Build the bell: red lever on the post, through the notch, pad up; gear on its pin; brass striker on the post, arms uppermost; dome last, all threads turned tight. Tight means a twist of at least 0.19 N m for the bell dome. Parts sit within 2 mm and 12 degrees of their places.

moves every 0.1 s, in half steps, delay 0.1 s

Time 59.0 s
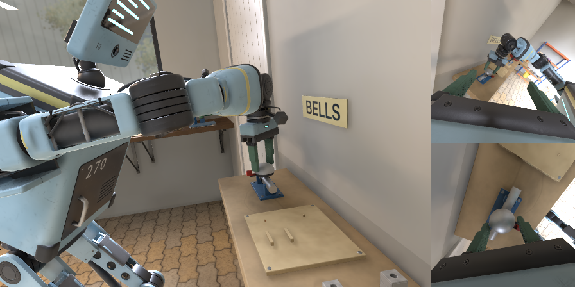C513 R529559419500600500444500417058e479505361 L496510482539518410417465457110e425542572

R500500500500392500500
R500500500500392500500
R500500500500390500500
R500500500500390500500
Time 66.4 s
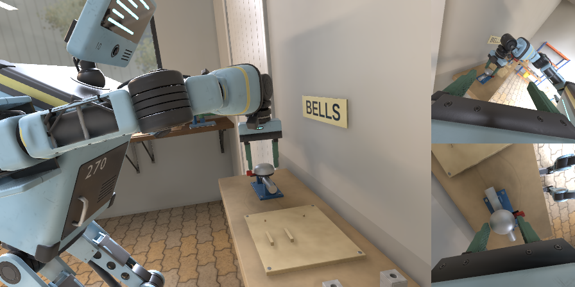C513 R529559419500600500400500491059e478504361 L496510482539518410417465457110e425542572

R500500500499400499500
R500500500500400500500
R501500499500400500500
R501500499500400500500
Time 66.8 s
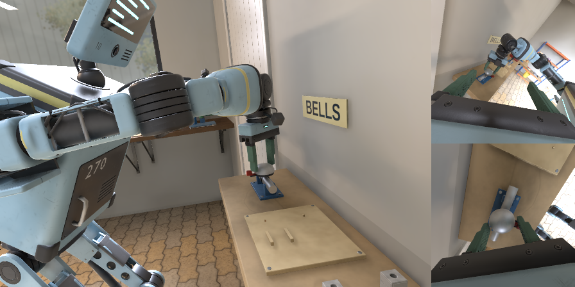C513 R529559419500600500442500419059e479505360 L496510482539518410417465457110e425542572

R500500500499400501500
R500500500499400501500
R500500503500400500500
R501500501500400500500
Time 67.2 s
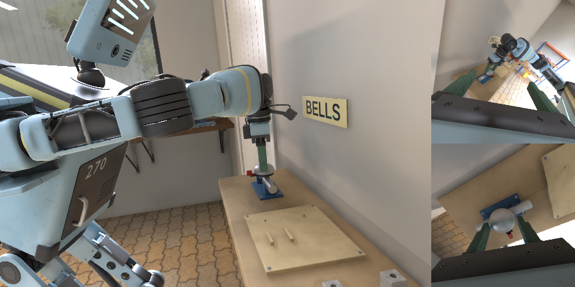C513 R529559419500600500514500401059e479506361 L496510482539518410417465457110e425542572

R500500500500398500500
R500500500500398500500
R500500500500400500500
R500500500500402500500
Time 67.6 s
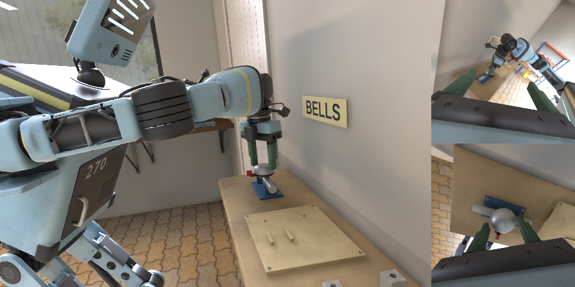C513 R529559419500600500579500439059e479507361 L496510482539518410417465457110e425542572

R500500500500400500500
R500502500500400500500
R500502500500400500500
R500502500500400500500
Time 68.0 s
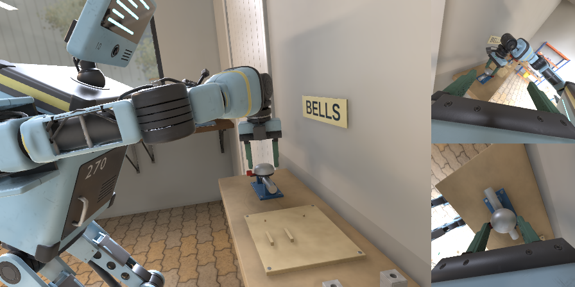C513 R529560419500600500600500501059e479508361 L496510482539518410417465457110e425542572

R500502500500400500500
R500502500500422500500
R500500500500462500500
R500500500
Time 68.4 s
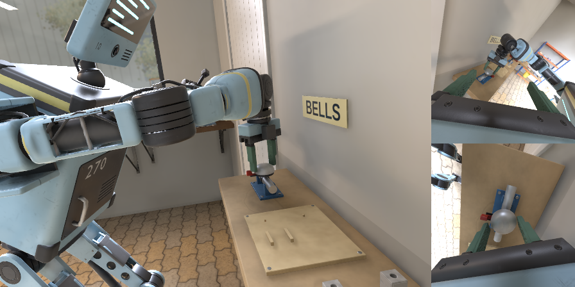C513 R529560419500600500579500561059e479509360 L496510482539518410417465457110e425542572

hold
hold
R500500500500502500489
hold
hold
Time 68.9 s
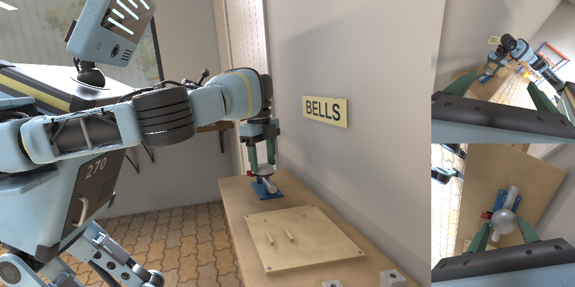C513 R530560419500600501580500560052e479509360 L496510482539518410417465457110e425542572

hold
R499502499500520500500e501492501
R499504499499560501500
R499504499499586501500
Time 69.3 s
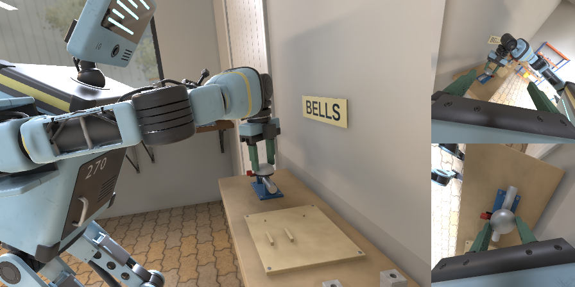C513 R530559419500600501587499550051e479508361 L496510482539518410417465457110e425542573

R499504499500594500500
R499504499500598500500
R499504499501598501500
R499504499501574501500
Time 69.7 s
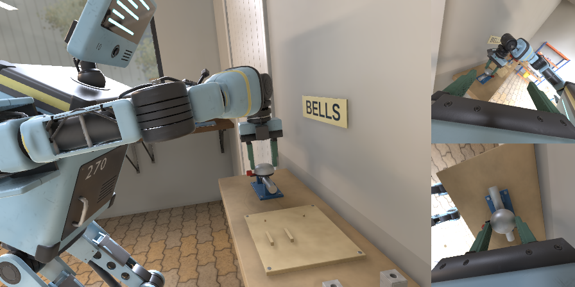C513 R530559419500600501596500472050e479507361 L496510482539518410417465457110e425542573

R497504497499534501500
R497504497499510501500
hold
hold
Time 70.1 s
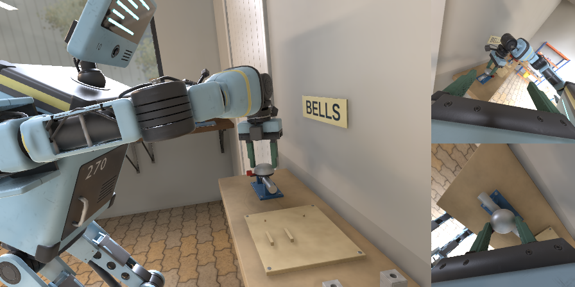C513 R530559419501600500590500457050e479507360 L496510482539518410417465457110e425542573

R499504499499500501512
hold
hold
hold
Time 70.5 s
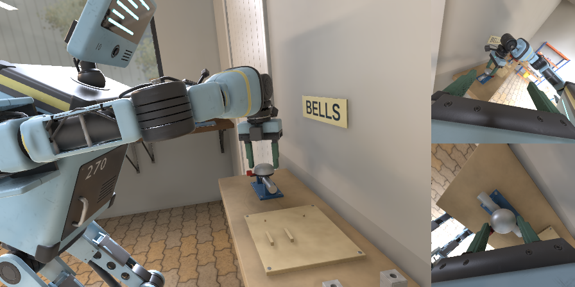C513 R530560419500600500590500457062e479507361 L496510482539518410417465457110e425542573

R499504501
R499510501
R500510500
R500506500
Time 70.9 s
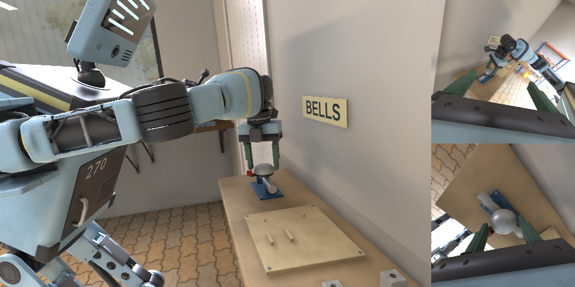C513 R529561419500600500590500457062e479508361 L496510482539518410417465457110e425542573

hold
hold
hold
R500500500500500500484
hold
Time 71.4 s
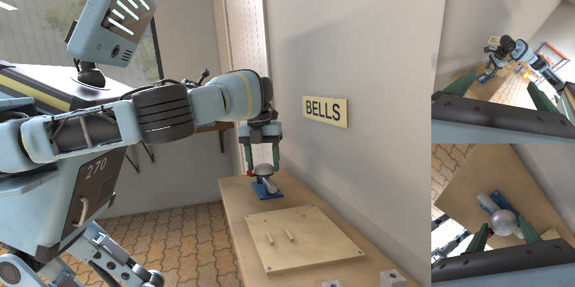C513 R529562419500600500590500457060e479508361 L496510482539518410417465457110e425542573

hold
hold
R499500501501522501500
R499500501501560501500
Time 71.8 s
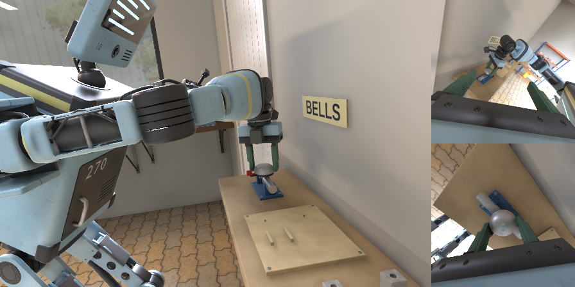C513 R530562419500600500587500451055e479508361 L496510482539518410417465457110e425542573

R499500501500586500500
R497500500500594500500
R497500500501596499500
R499500499500598500500
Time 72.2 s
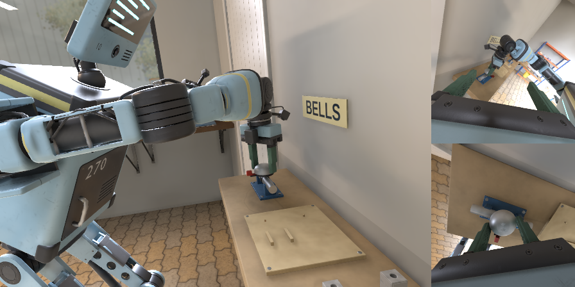C513 R530562419500600500545500411055e479508360 L496510482539518410417465457110e425542573

R500500500501598501500
R501500499500598500500e499488501
R501500499500580500500
R501500499500540500500
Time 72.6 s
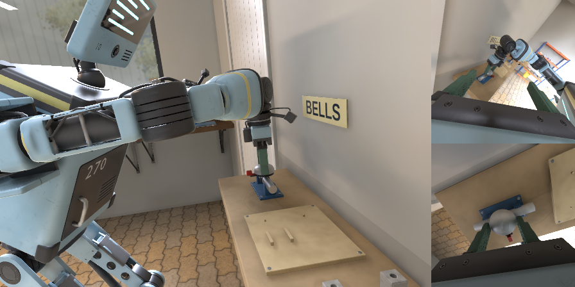C513 R529561419500600500473500404055e479506361 L496510482539518410417465457110e425542573

hold
hold
R500502497500504500515
hold
